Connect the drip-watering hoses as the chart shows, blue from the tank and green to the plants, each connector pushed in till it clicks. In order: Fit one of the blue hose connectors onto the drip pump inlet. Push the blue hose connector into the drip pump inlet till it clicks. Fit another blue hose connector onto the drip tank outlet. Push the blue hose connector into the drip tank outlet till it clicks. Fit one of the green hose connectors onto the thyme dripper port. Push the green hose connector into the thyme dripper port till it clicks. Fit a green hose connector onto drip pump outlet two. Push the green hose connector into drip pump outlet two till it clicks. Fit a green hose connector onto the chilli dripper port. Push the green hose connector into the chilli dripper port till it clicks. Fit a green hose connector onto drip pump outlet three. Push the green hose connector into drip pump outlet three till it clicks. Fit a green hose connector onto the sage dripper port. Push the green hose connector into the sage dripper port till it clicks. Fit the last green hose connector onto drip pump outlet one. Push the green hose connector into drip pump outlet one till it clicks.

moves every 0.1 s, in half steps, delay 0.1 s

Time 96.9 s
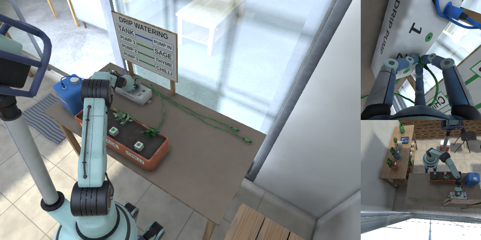C551 R434743522533571562535430562011t500485645i512502644m487503645e424652411

R502494499492500503500
R502486499489500505500t500499500i501501500
R502484499487498506500
R501484497485498507500t500501500
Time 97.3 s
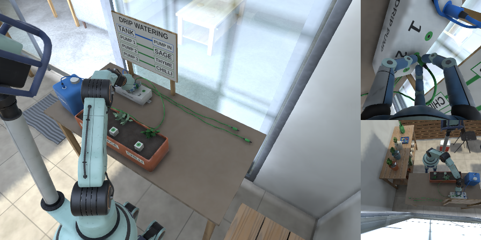C551 R434741522531576558536435566015t500483645i514503644m485504645e425652411

R501484497485500507500i501501500m499502500
R499486498487500506500t500499500i501503501m499503500
R498492501492498505500t500498501i502504502m498504501
Rt500497501i502505502m499504501
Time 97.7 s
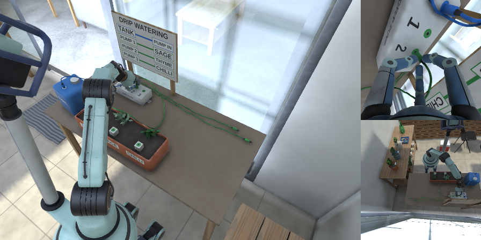C551 R434739521528582550539443572016t500483645i514504644m484505645e425652411

R500500500i502504502m499503501
Ri502503501m499502501
hold
hold
R503498501m500501500
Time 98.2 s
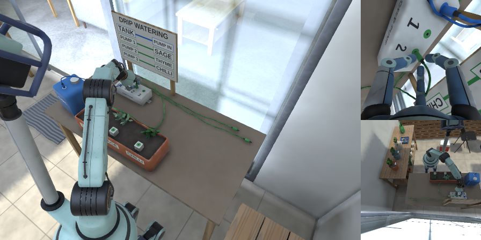C551 R434738521526583549539444573023t500481646i517509646m483509647e426652411

R504498500
hold
R502500499
hold
hold
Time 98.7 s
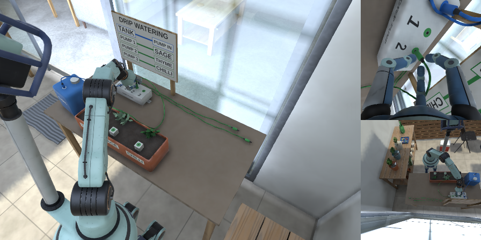C551 R434738521526583549539444573023t500481646i517510646m483510647e426652411

Ri491495500m509495500
Ri491495501m508495501
Ri491495500m509495500
hold
Ri495497499m504498499
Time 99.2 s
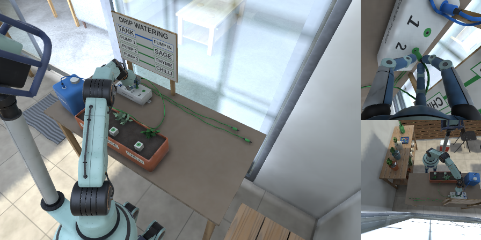C551 R434738521526583550539444573012t500481646i510505648m490505648e426652411

Ri492496497m507497497
Ri489496496m509496496
Ri488496494m512495494
Ri487496493m514495493
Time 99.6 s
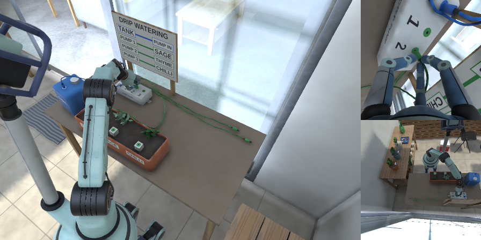C551 R434738521526583550539444573010t500481646i509504648m490504648e426652411

Ri486496492m517496492
Ri485497492m518497491
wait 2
R500506500
R500508500
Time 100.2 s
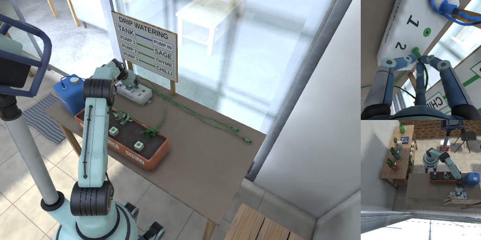C551 R434738521526583550539444573009t500481646i509503647m491503647e426652411

R499512498
R497516499
R497520499i497501499m503500499
R500522500i495501498m504500498
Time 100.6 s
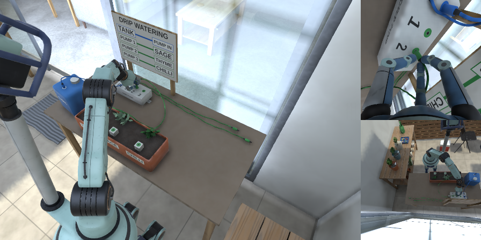C551 R434738521526583550539444573010t500481646i509504647m492505647e426652411

R500524500i493499497m505499497
R500520500i491496495m508497495
R499520498i489493494m511494494
R500522500i488489493m513491493
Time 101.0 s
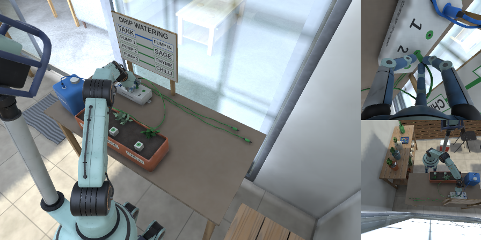C551 R434740521526582550539443573013t500481646i509508647m490507647e426653411

R500524500
R501524497
Ri498498500m504499500
R502518499i496497499m505498499
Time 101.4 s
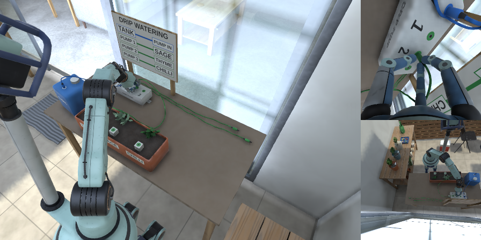C551 R434741520526582551539443573011t500481646i509505647m491505647e426653411

Ri493496499m507497499
Ri491492497m509494497
Rt500499500i502499498m497500498
R502514503t500496500i513505497m486506497
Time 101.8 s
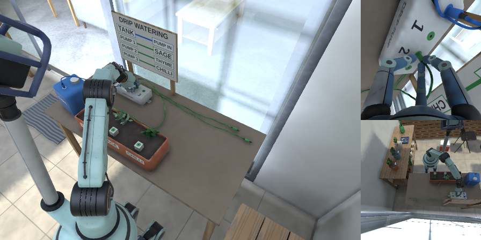C551 R434741520526582551539443573012t500481646i510507649m491506649e426653411

R503508505i514506496m484507496
R505498504i515506497m484507498
R503486501i506503500m495503501
R499484498i499500502m501500502
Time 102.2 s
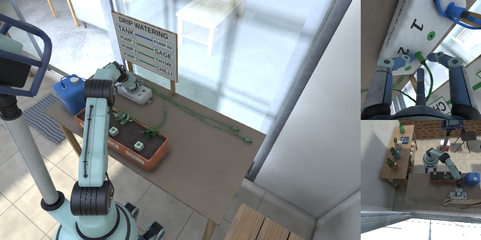C551 R434741521526583549539444573035t500477646i523512644m476513645e426654412

R495486496m504498502
R492484486
R486478474i498499500
R480464461
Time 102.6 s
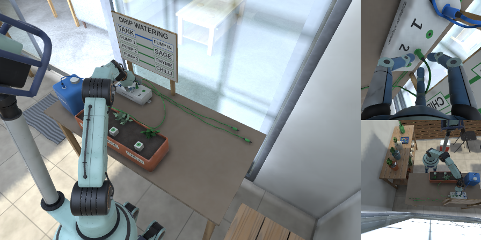C551 R432737518526583550539444573031t500477646i521512647m479512647e425649409

R478452450499500498500m501500500
R486432440494498494500i499500500
R498418437490492488500
R516424447482484476500
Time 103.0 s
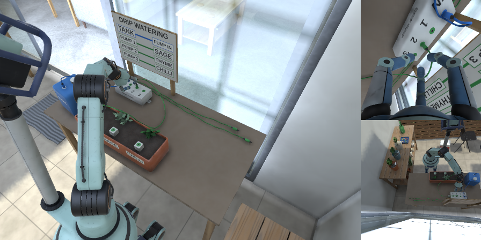C551 R429725507528583548536444575031t500477646i520512647m480512647e425639401

R534440464474478467500
R548454475468474464500
R556462477464474466500
R565470476463474467500
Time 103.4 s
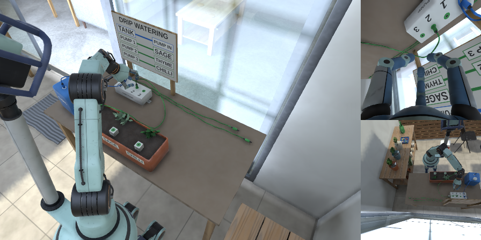C551 R438713499540583539509455589030t500477646i520512647m480512647e426632394

R574476475461474468500
R582484472459476472500
R590490470458476474500
R597494467457476477500
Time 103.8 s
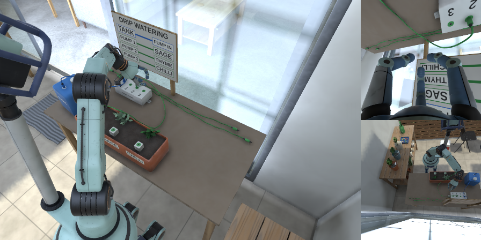C551 R455708492552582523483483597030t500477646i520512647m480512647e428632395

R607500464454476479500
R613506462454478484500
R620514458455480488500
R621518455457482492500
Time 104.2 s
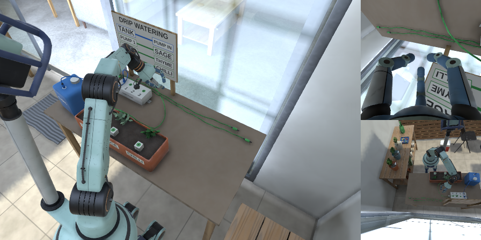C551 R483709482561579503464524590030t500477646i520512647m480512647e437636397

R622522454460482492500
R624526453464484495500
R623528451466486498500
R620530451467488500500
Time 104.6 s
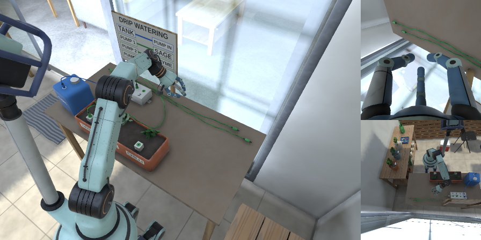C551 R510714471564576489455549574030t500477646i520512647m480512647e448641399

R618534452469488500500
R617536453472490501500
R618538452473490503500
R616540451474490504500
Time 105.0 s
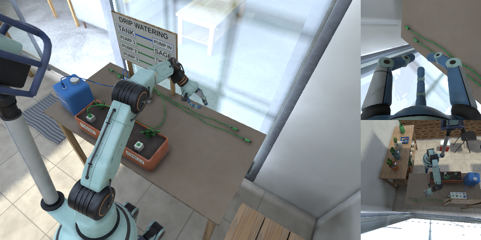C551 R533721462564574478449562560030t500477646i520512647m480512647e457647400

R617544450474490504500
R616550451476492503500
R612554453477492505500
R602556455482492504500
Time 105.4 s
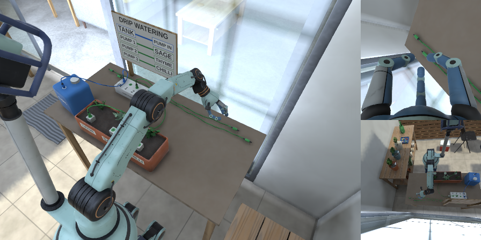C551 R558731450563571468443570543030t500477646i520512647m480512647e471660401

R592560459485494502500
R576558467
R553552476
R531538485
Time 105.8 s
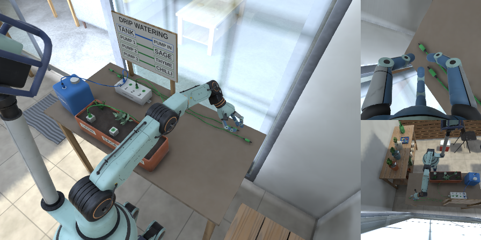C551 R578744441562570464440572535030t500477646i520512647m480512647e484680401

R516526492
R506512499
R503506501
hold
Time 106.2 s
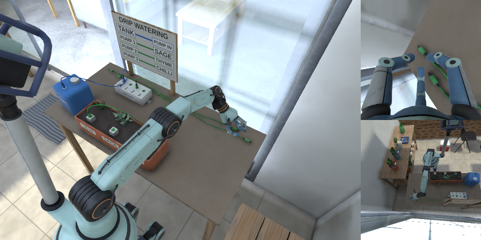C551 R580748440562569464440572535030t500477646i520512647m480512647e485683400

hold
hold
R508508495t500502499i496497498m504497498
R518516491498500501500t500512495i484490492m516490492
R525524487t500504499i494496498m506496498
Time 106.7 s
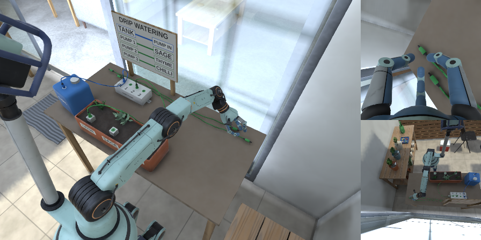C551 R582749440562569464440572535027t500478646i518511646m482510646e487686400

R526528486500498500500t500513495i483491491m517491491
R526528486t500498502i502501502m498501502
R523528488t500509497i490494495m511494495
R518528491t500493504i510506506m490506506
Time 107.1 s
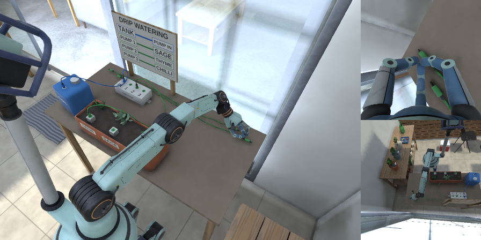C551 R587755437562570464440572534004t500487643i508504642m492504642e490693398

R513524494
R505518497i510507505m490507505
R502514499m494504502
R503506501
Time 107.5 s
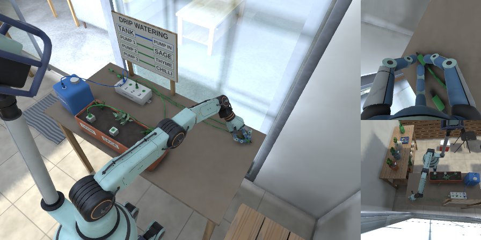C551 R590759436562569464440572534019t500481646i515508646m485508646e491698398

Rm498502501
Rm498503501
R500504500i502503501m497503501
Rt500504500i490496500m509496500
Ri484492492m516492492
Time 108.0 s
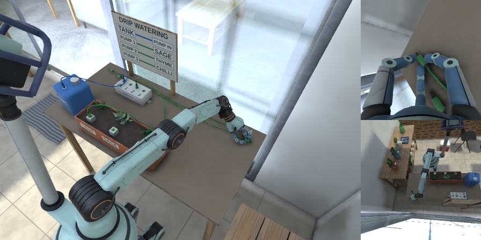C551 R590760436563569464440572534020t500481646i516508646m485508646e491699398

hold
Ri488497492m513496492
Ri489501494m511500494
Ri488501495m511501495
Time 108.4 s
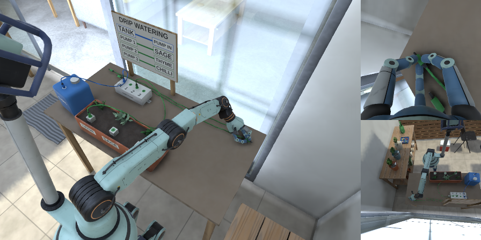C551 R590760436562569464440572534011t500484647i513502645m488503644e491699398

Rm511500495
hold
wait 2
Rt500499501i482493489m518492489
hold
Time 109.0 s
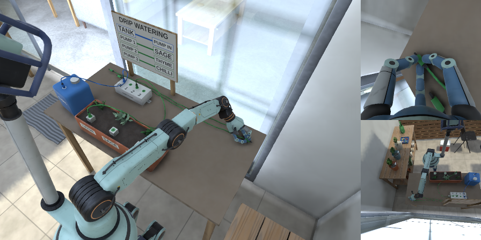C551 R590760436562569464440572534011t500485646i513504645m488504644e491699398

hold
Rt500501500i483496490m517496490
Rt500502499
Rt500504498
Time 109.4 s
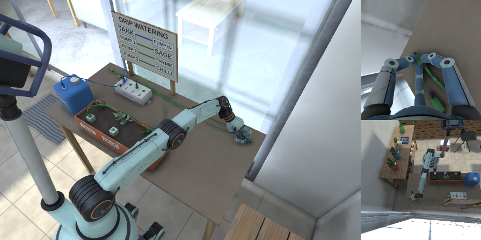C551 R590760436562569464440572534011t500483647i512501644m489501644e491699398

Ri483497491
hold
hold
R500488500
R500474500
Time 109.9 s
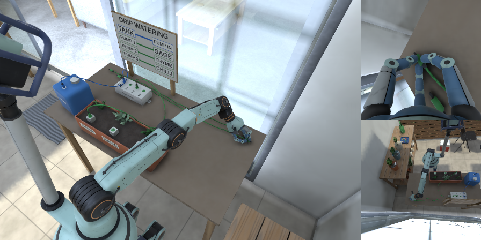C551 R590760436562569464440572534010t500484647i512501644m489502644e491698398

R500456500
R502444499503500501500
R506440494516498499500
R508442486531496497500
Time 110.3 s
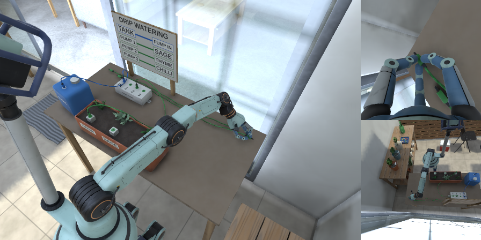C551 R590751436562570465440572535010t500484647i512501644m489502644e490692397

R509444480542502500500
R509446480550508504500
R511448484553514509500
R511450484552518512500
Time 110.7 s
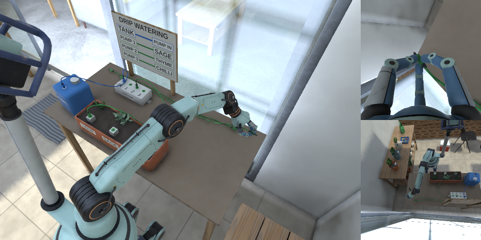C551 R592738432562578489441555559010t500484647i512501644m489502644e489661386

R513454483550520516500
R513456483550522516500
R512454481549522514500
R513450480548522512500
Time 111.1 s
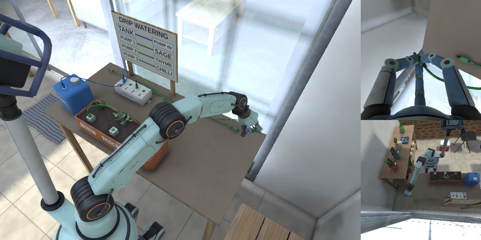C551 R594729430554584509447526581010t500484647i513501644m489502644e490654379

R520434471545522507500
R526414462539522502500
R532398454528518496500
R536392452516514492500
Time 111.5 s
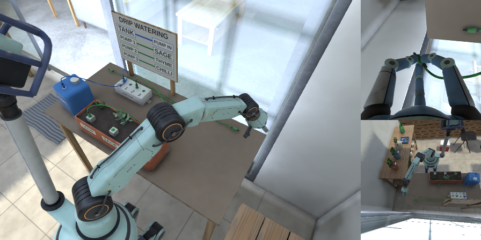C551 R598715424553580527462494592010t500484647i513501644m489502644e489645370

R538386448510512486500
R535388447511512484500
R534388445513512483500
R536386444513514480500
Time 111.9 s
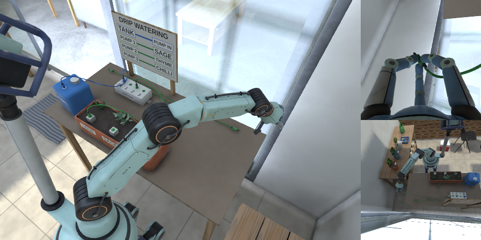C551 R607687412564570530471486595010t500484647i513501644m489502644e486637361

R535386443513514480500
R530390443512512481500
R530390443511510479500
R530392443511510479500
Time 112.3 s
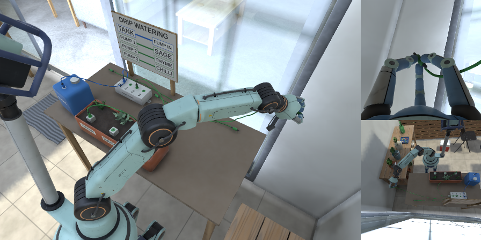C551 R614664400575559530477481595010t500484647i513501644m489502644e484633357

R529390441510512478500
R528396440510512478500
R524410447509510480500
R518428458505506482500
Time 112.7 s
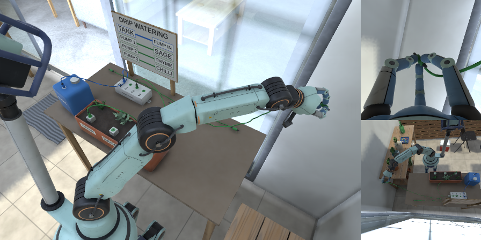C551 R620640387586544527481477596010t500484647i513501644m489502643e484632352

R514446470501504487500
R509466480499502494500
R505482490498502497500
hold
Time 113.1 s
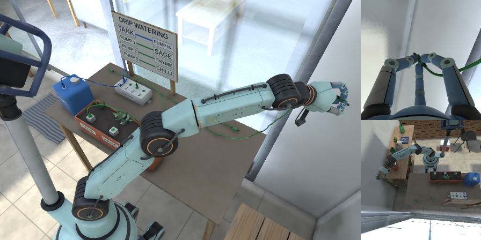C551 R624628380590535525482477596010t500484647i513501644m489502643e486633349

hold
hold
hold
hold
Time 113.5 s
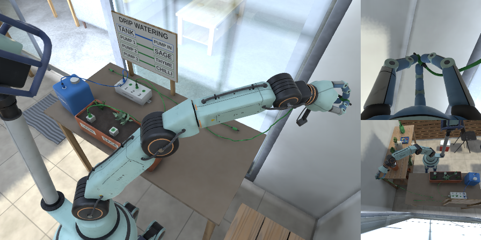C551 R624627380591535524483478596010t500484647i513501644m489502643e487633349

hold
hold
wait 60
R481520496499498503500
R460542492500496507500
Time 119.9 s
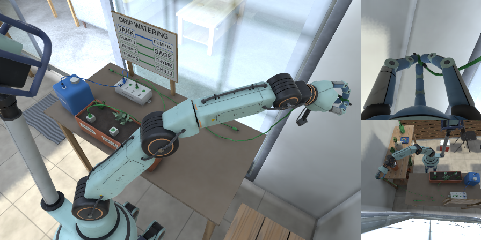C551 R624627380591535524483478596010t500484647i513501644m489502643e487633349

R439556489497494511500
R424570488495492515500
R414578488496488519500
R408584489495486522500
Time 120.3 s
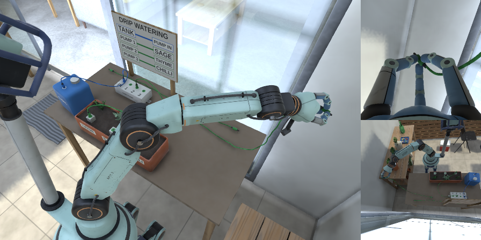C551 R611639378587541528480478595010t500484647i513501644m489502643e472622348

R401586493494484525500
R400582499494482528500
R398580503493480530500
R397576505493478530500
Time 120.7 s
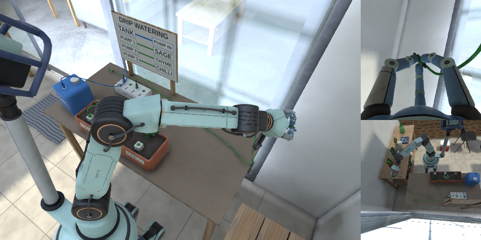C551 R590658377575556535473478594010t500484647i513501644m489502643e457615347

R395574509492476533500
R393570513492474536500
R392566516493472538500
R391562519496470538500
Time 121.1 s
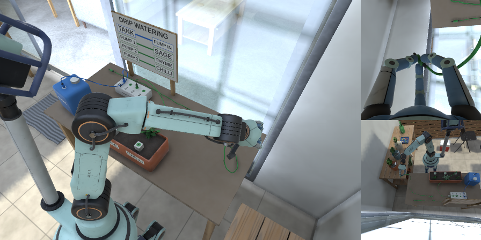C551 R563677379550575544461474588010t500484647i513501644m489502643e447611346

R391558521496468538500
R388554525496468538500
R386550529498466539500
R384546530498466539500
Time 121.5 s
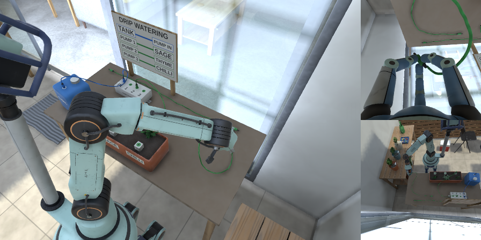C551 R537690384518585549450465579010t500484647i513501644m489502643e444611346

R383540528500468538500
R382538529502470537500
R380534530502470537500
R377532530502472537500
